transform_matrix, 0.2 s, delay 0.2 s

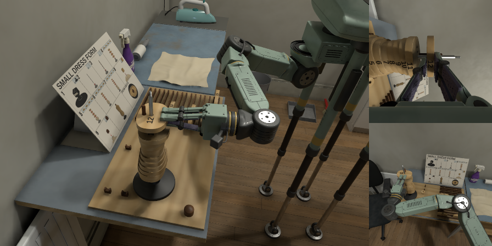R 711 506 289, 100 -1 -1, 1 0 100, 14. Base. Camera 643 1059 756, 3 -76 -65, -100 -8 4
matrix: 0.006 0.010 1.000 0.711 1.000 -0.004 -0.006 0.506 0.004 1.000 -0.010 0.289; gripper: 0.014
base: 0.000 0.000 0.000

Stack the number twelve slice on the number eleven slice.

matrix: 0.007 0.012 1.000 0.711 1.000 -0.004 -0.007 0.506 0.004 1.000 -0.012 0.280; gripper: 0.029
